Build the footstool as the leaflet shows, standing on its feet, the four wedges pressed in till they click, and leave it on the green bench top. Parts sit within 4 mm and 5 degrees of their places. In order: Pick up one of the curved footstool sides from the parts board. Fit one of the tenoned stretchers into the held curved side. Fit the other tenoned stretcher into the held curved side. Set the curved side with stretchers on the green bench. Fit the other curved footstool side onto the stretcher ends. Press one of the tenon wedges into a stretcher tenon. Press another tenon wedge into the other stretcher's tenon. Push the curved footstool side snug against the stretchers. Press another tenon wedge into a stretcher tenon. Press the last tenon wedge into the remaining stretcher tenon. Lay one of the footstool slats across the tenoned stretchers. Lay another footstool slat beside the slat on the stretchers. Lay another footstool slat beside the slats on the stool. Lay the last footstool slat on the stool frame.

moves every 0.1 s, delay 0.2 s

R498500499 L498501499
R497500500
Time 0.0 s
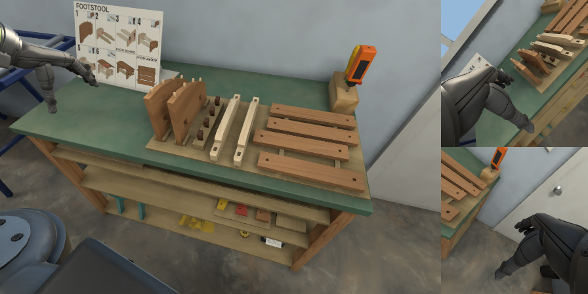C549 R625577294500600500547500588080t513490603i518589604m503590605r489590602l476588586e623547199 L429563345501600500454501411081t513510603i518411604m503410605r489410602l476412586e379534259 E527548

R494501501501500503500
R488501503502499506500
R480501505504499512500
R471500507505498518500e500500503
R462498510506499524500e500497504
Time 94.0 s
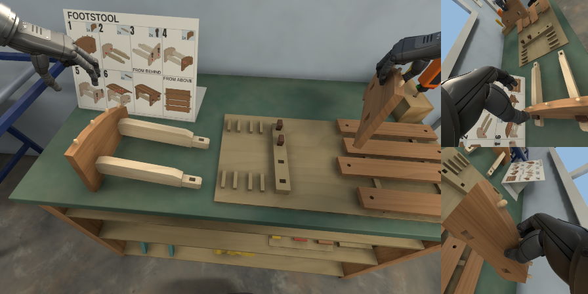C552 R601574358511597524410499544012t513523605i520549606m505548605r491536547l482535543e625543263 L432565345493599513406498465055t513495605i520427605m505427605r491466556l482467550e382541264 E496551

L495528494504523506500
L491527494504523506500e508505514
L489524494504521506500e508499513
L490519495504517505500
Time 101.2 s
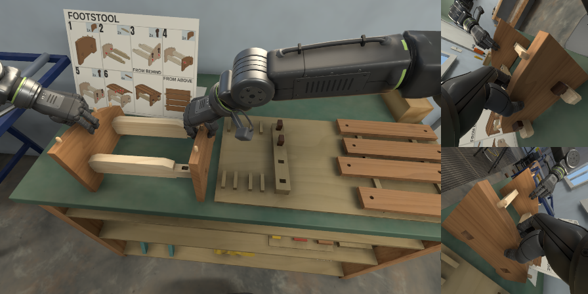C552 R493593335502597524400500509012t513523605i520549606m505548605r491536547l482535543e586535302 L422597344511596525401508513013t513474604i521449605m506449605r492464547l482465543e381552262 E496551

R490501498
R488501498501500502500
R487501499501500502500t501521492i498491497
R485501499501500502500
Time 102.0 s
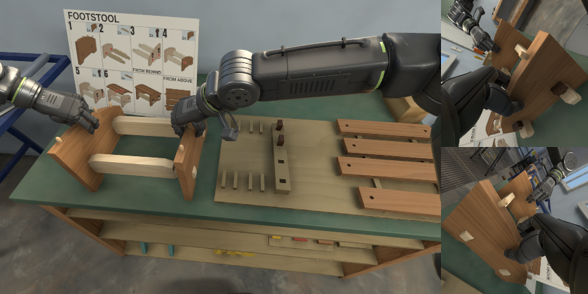C552 R485594336498597524400496509012t513524604i520549606m505548605r491536547l482535543e580536305 L422597344511596525401508513013t513474604i521449605m506449605r492464547l482465543e381552262 E496551

R487501499500500499500
R489501499
R492500498500500499500
R495500498
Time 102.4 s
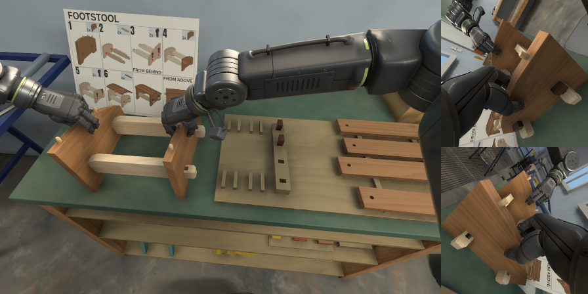C552 R480594337499597524400496509012t513524604i520549606m505548605r491536547l482535543e575535306 L422597344511596525401508513013t513475604i521449605m506449605r492464547l482465543e381552262 E496551

hold
hold
R499501497
hold
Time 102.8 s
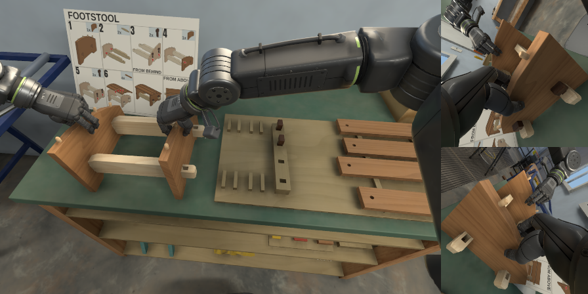C552 R479594337499597524400497509012t513524604i520549606m505548606r491536547l482535543e573535307 L422597344511596525401508513013t513475604i521450605m506449605r492464547l482465543e381552262 E496551

hold
R499500497500500499500t500511497i499496498m500494497
R500498497t501500500i500500501m500499500
R500489497t500499500i500501500m500501500
R501479498t500499500i500501500m500501500
R501473498t500499499i500502499m500502499 L499504497
R501470498t500498500i500503500m500503500 L499504497500500501500
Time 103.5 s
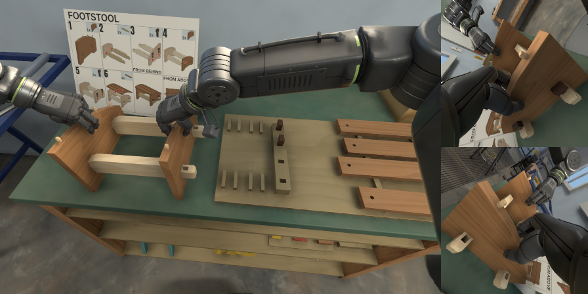C552 R479593337500597524400498509016t513522605i520550607m505550606r491536547l482535543e573534306 L422597344511596525401508513013t513474604i521449605m506449605r492464547l482465543e381552262 E496551

R501470498t500493500i500510500m500511500r500500501l500499503 L500504497500500502500
R501470497t500488501i500515500m500515500r500498505e497494499 L502503497
R501479497t500491500r500499504l500498505 L502503497500500502500
Rt500497500l500500503 L503503496500500502500
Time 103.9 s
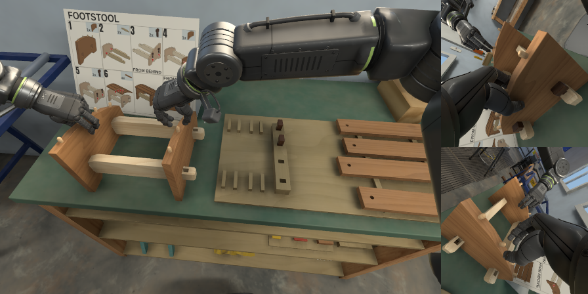C552 R479583337500597524400498509023t513519604i520555606m505555606r491536547l482535543e574530305 L422597344510596525401507513013t513474604i521449605m506449605r492464547l482465543e381552262 E496551

Rr500500502l500500502 L503503496500500502500
Rl501500501 L504503496500500502500
Rr500500502l500500501 L504503496
Rr500500502l500500501 Lt503481493
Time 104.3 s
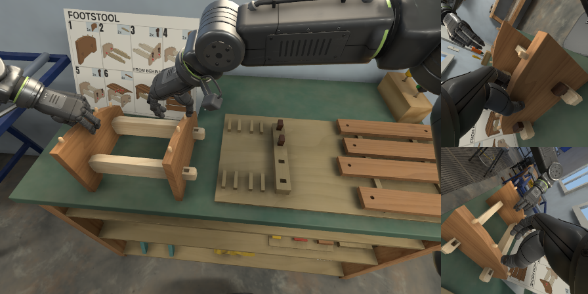C552 R480578337500597524400498508042t513511605i520567606m505566606r491535552l481534548e575527304 L423597344508596525401505513013t513475604i520450605m506450605r492464547l482465543e381551262 E496551

Rl500500501 L503503496499500501500
hold
Rr500500501
Rl501500501 L501503497
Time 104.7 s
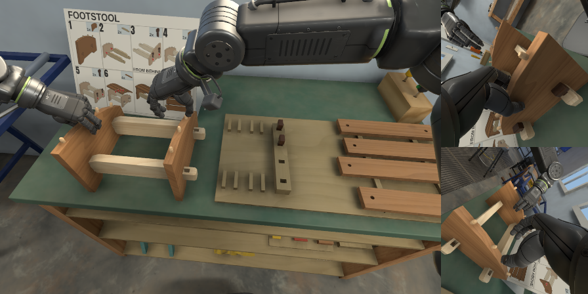C552 R480577337500597524400498508042t513512605i520567606m505567606r491534554l481533549e575527304 L424597343507596525401504513013t513476604i520451605m506451605r492464547l482465543e381551262 E496551

Rr500499501
hold
hold
hold
R501501498
Rl500499500
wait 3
Rt500498500i499503500m500496498
Rt500491501i498510501m499483489
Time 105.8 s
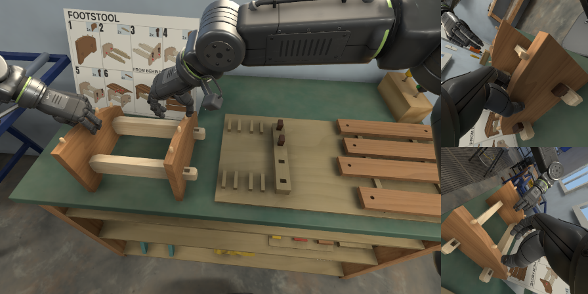C552 R480578337500597524400498508042t513512605i520567606m505567606r492533556l482532550e575527304 L424597343506597525401503513013t513476604i520451605m506451605r492464547l482465543e381551262 E496551

Rt500483500i495517499m499472473
Rt500481499i495517498m500477466
Rt500487498i495511498m501488473
Ri497505498m501497484
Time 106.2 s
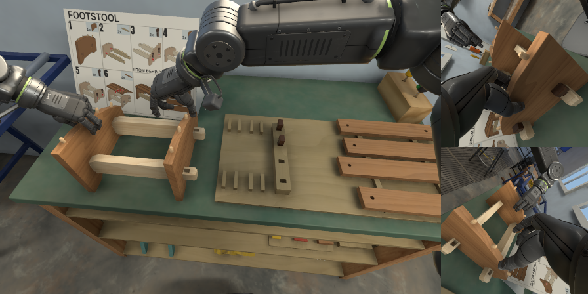C552 R480578337500597524400498508050t513499605i516581606m504542586r492533556l482532550e575527304 L424597343506597525401503513013t513476604i520451605m506451605r492464547l482465543e381551262 E496551

hold
Rm500500496
R501501498500501500500t500502501i500497501 Lt503485496i499506498m499506498
R505503499500504501500t500508501i500492500 L501502497t501495499i500502499m500502499
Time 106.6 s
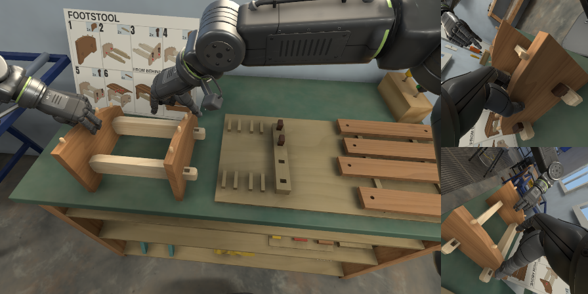C552 R480578337500597524400498508058t513490603i513586605m505536563r492533556l482532550e575527304 L424597343506597525401503513013t513476604i520451605m506451605r492464547l482465543e381551262 E496551

R509506500499508502500t500512501i500489500 L501500497t500501500i500499500m500499500
R516509502497514504500t500511500 L501494497t500501500i500499500
R522512504496518505500t500508499 L501485498t500501500i500498500m500498500
R526513505495521506500t500498499i500496500 L501473498t500501500i500497500m500497500
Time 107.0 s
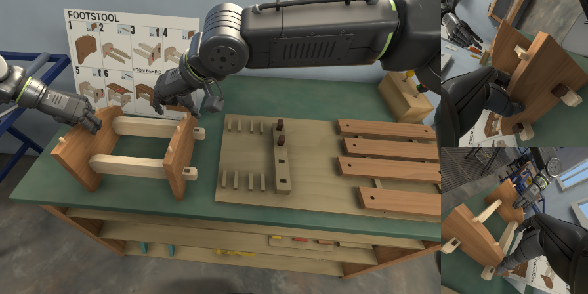C552 R482579337500597523401497514043t513500606i513575605m505536562r492533556l482532550e577527303 L424597343506597525401503513016t512478605i520450605m506450605r492464547l482465543e381551262 E496551

R528513506495522506500t500507501i500490500m500500498r500501498l500501498 L501464498t500505500i500493500m500493500r500501501l500500501
R529514506495523506500t500502500i500501500m500501500r500501500l500501500e517511497 L500460498499497500500t500510499i500487500m500487500l500500502e510487517
R530514506495523506500i500504500m500500501r500500501 L497459499498493500500t500510500i500487500m500487500r500500504l501502504e509486516
R530514506495523505500l500500501 L489467501496486499500t500505500r500501503l500501503e508489515
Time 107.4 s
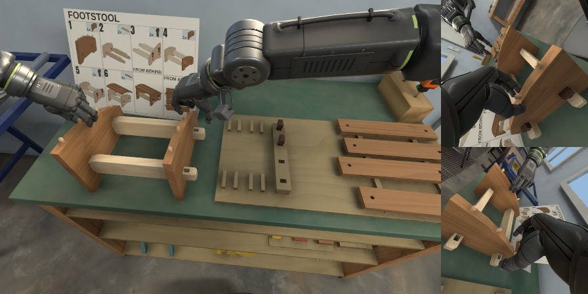C552 R490583340498598518408491537034t513505605i513568605m505536561r492534554l482533549e583529301 L424588343506597525401503513025t512482605i520444605m506444605r492465547l481465544e381549262 E496551

R531514506495523505500 L481477502495481499500t500501500r500501506l501501504e506493511
R531514506495523505500 L474487504494478498500l500501503e506496511
R531514505495523506500 L471494504494477498500r500500504e505497510
R533515505495522506500 L470498503494476498500l500500501
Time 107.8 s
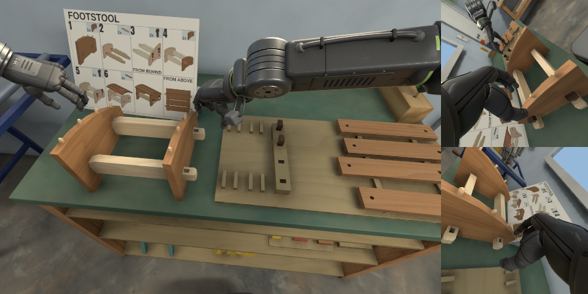C552 R500587342495599513421488561036t513506605i513573605m505536563r492534556l482533550e591531299 L420578344503598521400504497043t512489604i520433605m506433605r492466553l482467548e381545261 E496551

R533514505495522506500 L470501502494476499500r500500501
R534515505495523506500 L471503502494476499500
R535515505495523506500 L471504502494476499500
R536515505495523505500 L471504501494476498500
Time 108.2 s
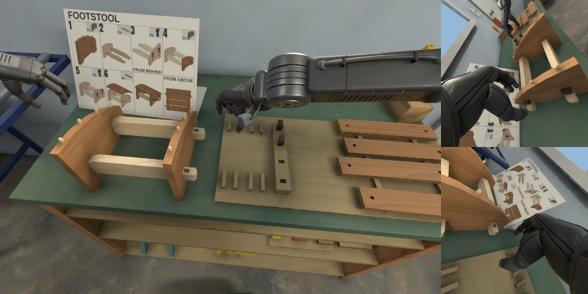C552 R510591345491599509441487579037t513505605i513573605m505536563r492534556l482533550e599536295 L410577346501599514405505470043t512488604i520433605m506433605r492466555l482467550e379544258 E496551

R537515504495523505500e513513492 L471505501494476498500
R537515503495523505500e510512493 L472505500494476498500
R539516503495523506500e510512492 L473505500494477499500
R539516503495522506500 L477505499495480499500
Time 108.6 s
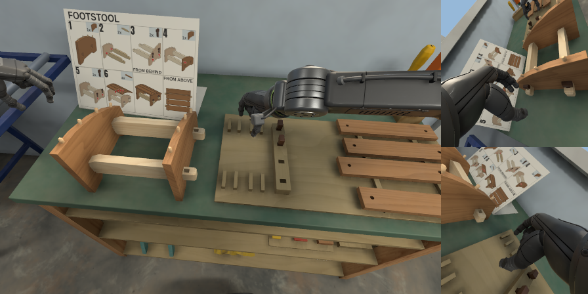C552 R522596347486599506464489593037t513505605i513573605m505536563r492534556l482533550e606541290 L400578347500600507417504445043t512488604i520433605m506433605r492466555l482467550e378545255 E496551

R541517502495522506500 L483504499496484499500
R542517502495522506500 L489502498497490500500
R542517501495522505500 L495501498
R536515501495519504500
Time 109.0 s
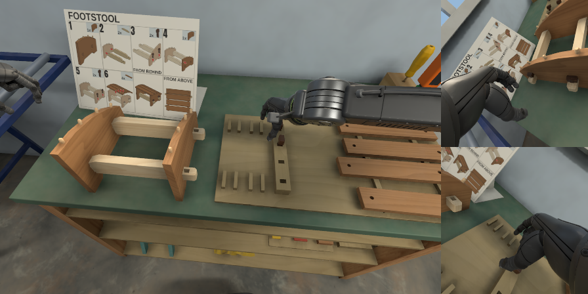C552 R535601348480598505490493599037t513505605i513573605m505536563r492534556l482533550e612545284 L393580347501600501431501428043t512488604i520433605m506433605r492466555l482467550e378545253 E496551

R529512500496515503500
R518508500498510502500
hold
hold
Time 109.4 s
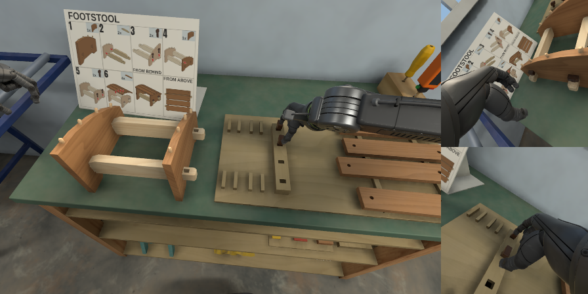C552 R546606349476597505511498599037t513505605i513573605m505536563r492534556l482533550e617548279 L392580347500600500433500426043t512488604i520433605m506433605r492466555l482467550e377545253 E496551

hold
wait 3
L502500498
hold
hold
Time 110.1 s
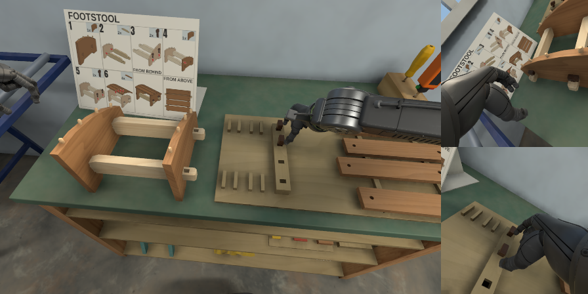C552 R548606349475597505514498599037t513505605i513573605m505536563r492534556l482533550e618549278 L392580347500600500433500426043t512488604i520433605m506433605r492466555l482467550e378545253 E496551

hold
hold
R499508498t500505500i500495500
R497515498499500500500
R497520498t500505500i500495500e487506517
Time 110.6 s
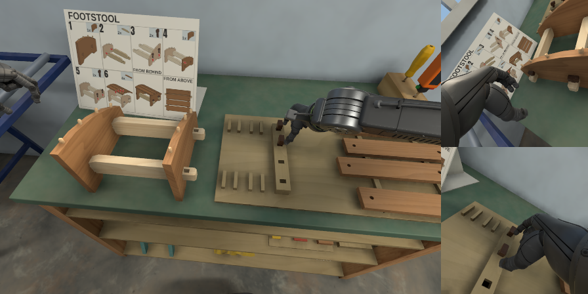C552 R548606349475597505514498599036t513506605i513573605m505536563r492534556l482533550e618549278 L392580347500600500433500426043t512488604i520433605m506433605r492466555l482467550e378545253 E496551

R498519498t500504500i500495500
R499515498t500504500i500495500
R500511498i500495500
R500507498t500504500i500495500
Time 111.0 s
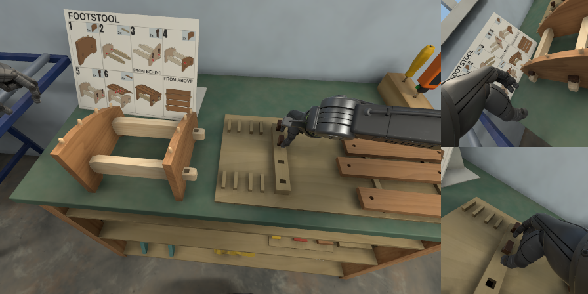C552 R547612349475597504514499599027t513512605i513566605m505536563r492534556l482533550e617550279 L392580347500600500433500426043t512488604i520433605m506433605r492466555l482467550e378545253 E496551

Rt500504500i500495500
Rt500504500i500495500
Rt500504500i500495500
Rt500504500i500495500
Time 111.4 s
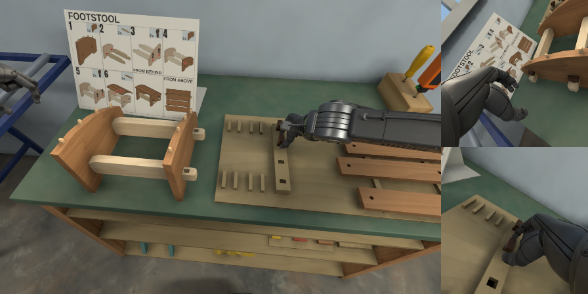C552 R547614349475597504514499599019t513516605i513560605m505536562r492534556l482533550e617551279 L392580347500600500433500426043t512488604i520433605m506433605r492466555l482467550e378545253 E496551

Rt500505500i500495500
Rt500505500i500494500
Rt500505500i500496500
Rt500505499i501494498m500500499r500500499
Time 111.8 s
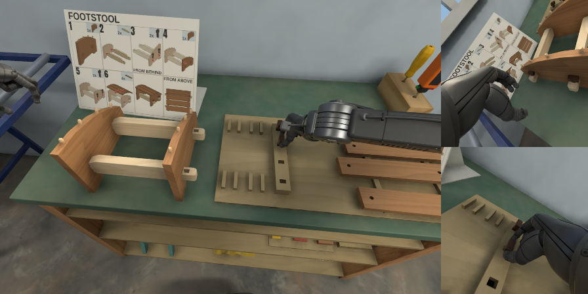C552 R547614349475597504514499599012t513520605i513555606m505536562r492534556l482533550e617551279 L392580347500600500433500426043t512488604i520433605m506433605r492466555l482467550e378545253 E496551

Rt501511497i502488496m500500498r500500497l501500498
Rt501517495i503483494m500500497
Rt501517495m500500497l501500498
Rt501518495i502483494m500500497r500500498l500500498
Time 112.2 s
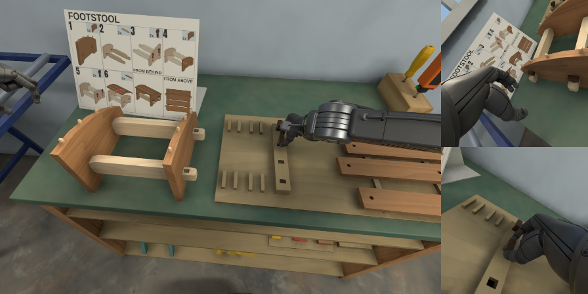C552 R547614349475597504514499599010t513522605i513554605m505536561r492534554l482533549e617551279 L392580347500600500433500426043t512488604i520433605m506433605r492466555l482467550e378545253 E496551

Rm500500497r500500498
Rr500500498l500500498
Rm500500497r500500498
R500498498
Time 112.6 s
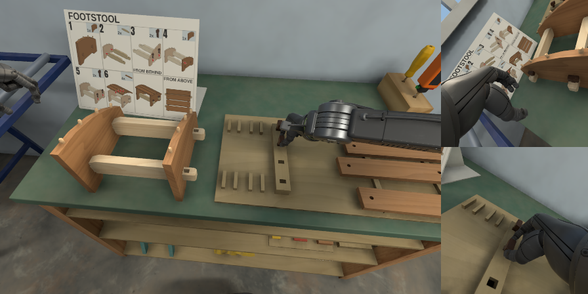C552 R547614349475597504514499599010t513522605i513553605m505537557r492533551l482533546e617551279 L392580347500600500433500426043t512488604i520433605m506433605r492466555l482467550e378545253 E496551

R500492498m500500498r500500498l500501498
R500483498
R500473498m500501498r500501498l500501498
R498466498
R495462498
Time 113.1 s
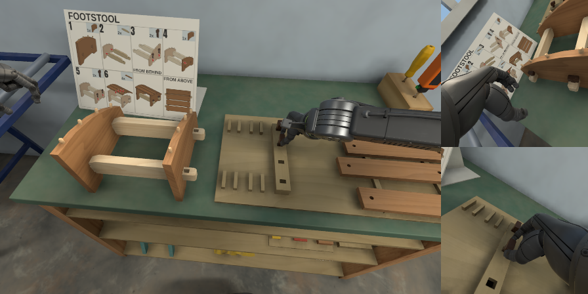C552 R547612349475597504514499599010t513522605i513553605m505537555r492533549l482534544e617551279 L392580347500600500433500426043t512488604i520433605m506433605r492466555l482467550e378545253 E496551

R482466500500500501500e485485518
R461476502500499503500r500501499l500501499e472487532
R443486504500499504500e459493544
R433493505500499505500e451498548
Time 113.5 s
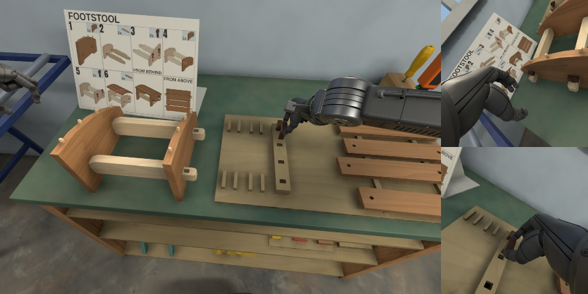C552 R545600349475597504514499599010t513522605i513553605m505538553r492534548l482535543e617546279 L392580347500600500433500426043t512488604i520433605m506433605r492466555l482467550e377545254 E496551

R429496505501499506500e445499547
R428498504501499506500
R428497503501499506500
R428498503501499506500
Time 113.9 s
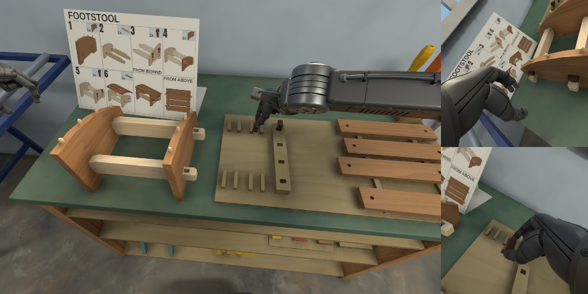C552 R525596352470595504513500599010t513522605i513553605m505538553r492535547l482536542e605543291 L392580347500600500433500426043t512488604i520433605m506433605r492466555l482467550e378545253 E496551

R435498503501499506500
R446498502501499505500e450508522
R462498501e462506515
R479499500e475503509
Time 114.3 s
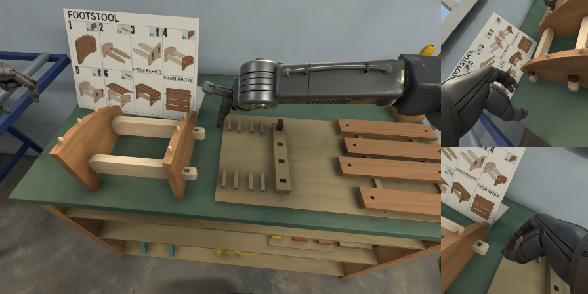C552 R502595354464593504512500599010t513522605i513553605m505538553r492535547l482536542e588543303 L392580347500600500433500426043t512488604i520433605m506433605r492466555l482467550e378545253 E496551

Re486505505
R498500498500500501500
R500500498
hold
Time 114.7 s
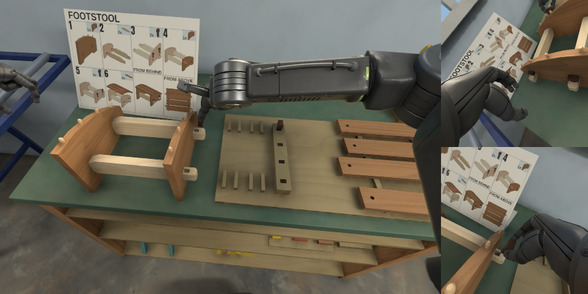C552 R492595355462592505512500599010t513522605i513553605m505538553r492535547l482536542e580543306 L392580347500600500433500426043t512488604i520433605m506433605r492466555l482467550e378545253 E496551

hold
R498502499499500501500
R496503500497500501500
R492505501495500501500
R489507502494501501500
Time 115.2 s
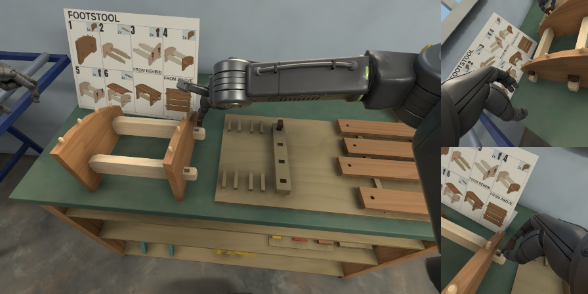C552 R492594355461592504512500599010t513522605i513553605m505538553r492535547l482536542e580544306 L392580347500600500433500426043t512488604i520433605m506433605r492466555l482467550e378545253 E496551

R489507501
R491507500
R495508499499500500500
R498510498
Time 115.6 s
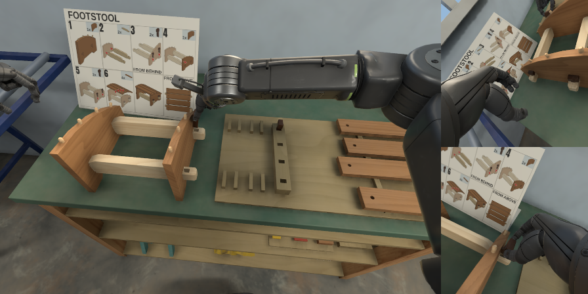C552 R488596356460592499512506599010t513522605i513553605m505538553r492535547l482536542e576545307 L392580347500600500433500426043t512488604i520433605m506433605r492466555l482467550e378545253 E496551

R499510498
R500508498
R500506498
hold
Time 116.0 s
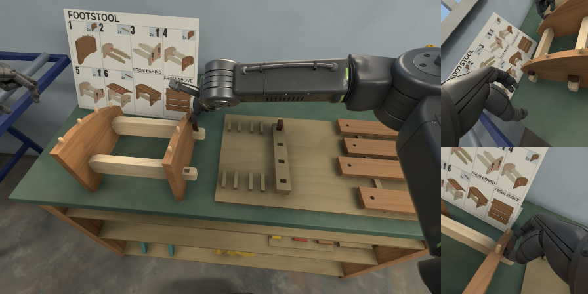C552 R487599356460592498512507599010t513522605i513553605m505538553r492535547l482536542e575546308 L392580347500600500433500426043t512488604i520433605m506433605r492466555l482467550e378545253 E496551

hold
hold
hold
R501504497t504526490i505474489r499501500l500499501
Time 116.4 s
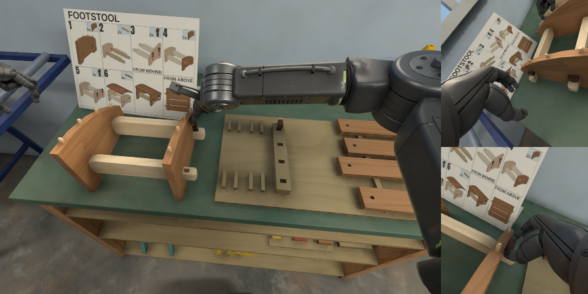C552 R487600356460592499512507599010t512522605i513553605m505538553r492535547l482536542e574547308 L392580347500600500433500426043t512488604i520433605m506433605r492466555l482467550e378545253 E496551

R501508497t505536483i507466481
R501513498t505536482i507465480
R501516498t505537482i508465480
R501517498e492511502
R501517497t505536482i508464479l501501499
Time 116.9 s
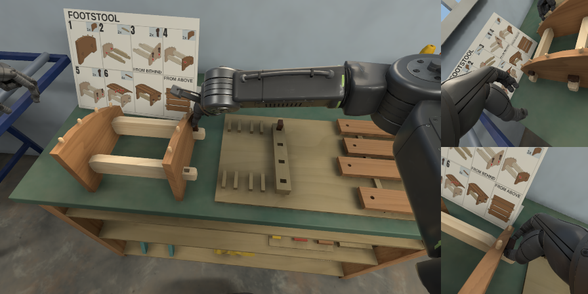C552 R487603356460592498512507599009t513523604i513553605m505537553r491536547l481535543e575548308 L392580347500600500433500426043t512488604i520433605m506433605r492466555l482467550e378545253 E496551

R500514498
R500513498
R500512498
R501511497
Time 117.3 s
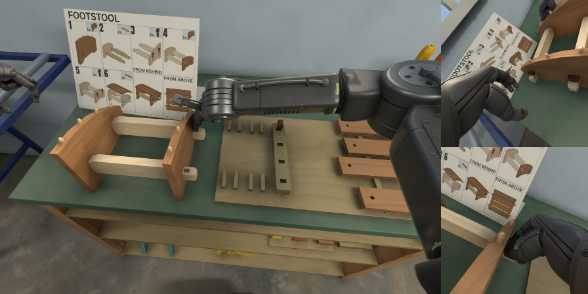C552 R487608356460592498512507599009t513523604i513553605m505537553r491536547l482536543e574550308 L392580347500600500433500426043t512488604i520433605m506433605r492466555l482467550e378545253 E496551

R501512497
R500513498499500500500
R500512498
hold
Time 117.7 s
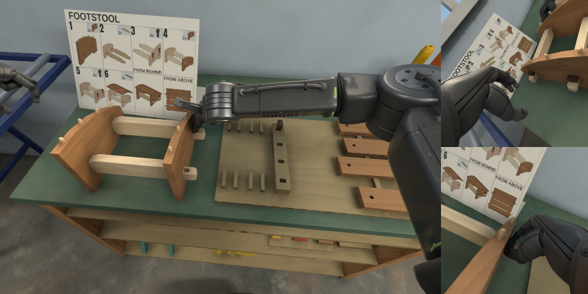C552 R487609357460591499512506599009t514524604i513553605m505537553r491536547l482536542e574552309 L392580347500600500433500426043t512488604i520433605m506433605r492466555l482467550e378545254 E496551

hold
R500505498
R500501498
R500498498
R500496498
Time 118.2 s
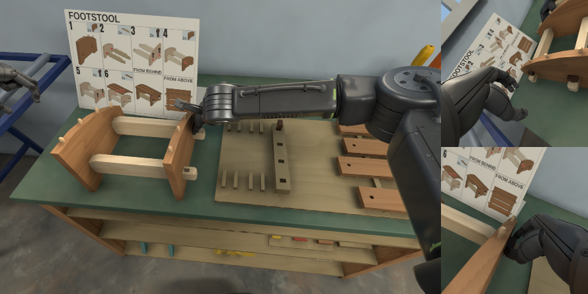C552 R487610357459591499512507599009t514523604i513553605m505537553r491536547l482536542e574553308 L392580348500600500433500426043t512488604i520433605m506433605r492466555l482467550e378545254 E496551

hold
hold
hold
hold
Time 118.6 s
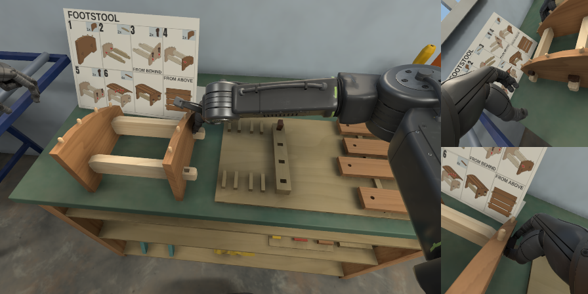C552 R487609356460592498512507599009t514523604i513553605m505537553r491536547l482536542e574552308 L392580347500600500433500426043t512488604i520433605m506433605r492466555l482467550e378545253 E496551

hold
R501501498t502529488i506472487
Rt500510497i501490497
R503496497t500499500i500501500
R504488497t500499500i500501500
R507477497t500499500i500501500
R512470497t500498500i500501500e506485498
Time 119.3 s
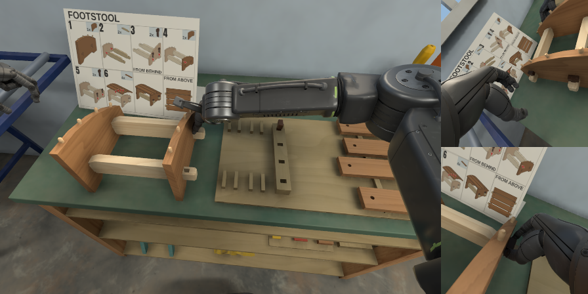C552 R487609356460591498512507599011t513522605i512555606m505537553r491536547l482536542e574552308 L392580347500600500433500426043t512488604i520433605m506433605r492466555l482467550e378545253 E496551

R526473499500500498500t500495500i500505500m500500501r500499501l500499501
R542482502501500497500t500491500i500510500m500498503r500500503l501498502
R555495505501500495500t500488500i500514500m500498506r500499503l500499503
R563504507501500495500t499488500i500513500m500499506r501498504l501498504e536501485
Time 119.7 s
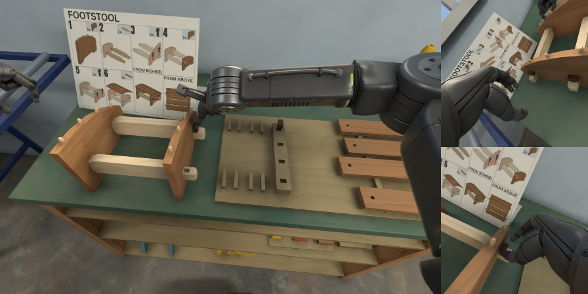C552 R491600356460592499512507599015t513519605i512557606m505537553r491536547l482535543e578546307 L392580347500600500433500426043t512488604i520433605m506433605r492466555l482467550e378545253 E496551

R566510507501499494500m500500505r500499505l500499505
R567512507502499494500t500496500m500501504
R567512507502500494500
R566512507502500494500r500500501
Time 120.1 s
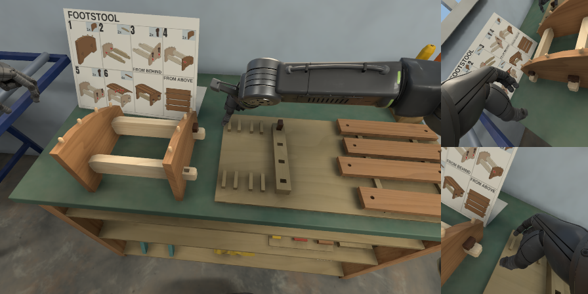C552 R510600358465594500512505599035t512506605i512573606m505536560r492534552l482533547e592545300 L392580347500600500433500426043t512488604i520433605m506433605r492466555l482467550e378545253 E496551

R566512507501500494500e525505481
R565512507501500495500r500500501e522505482
R556509506501500495500e515503487 Le508498520
R544507504501500496500
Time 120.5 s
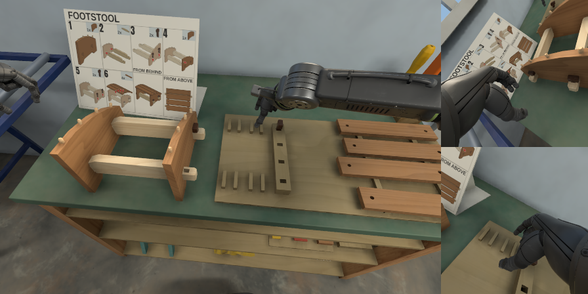C552 R532604361471596502512502599037t513505605i512573606m505536562r491534555l482533549e605547291 L392580347500600500433500426043t512488604i520433605m506433605r492466555l482467550e378545253 E496551

R527505502
hold
hold
hold
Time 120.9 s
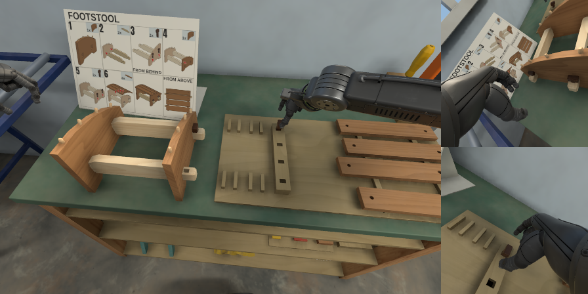C552 R548606364475597503512500599037t513505605i512573606m505536562r491534555l482533549e612547285 L392580347500600500433500426043t512488604i520433605m506433605r492466555l482467550e377545253 E496551

hold
R499508498t500501500
R497515498500500499500t500504500i500497500
R497519498499501499500
R498519498
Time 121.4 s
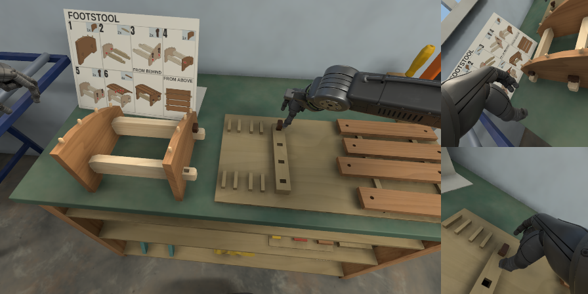C552 R549607364476597503512500599037t513505605i512573606m505536562r491534555l482533549e613548284 L392580347500600500433500426043t512488604i520433605m506433605r492466555l482467550e378544253 E496551

R499515498t500503500i500497500
R499511497t500503500i500497500
Rt500503500i500497500
R500504498t500504500i500496500
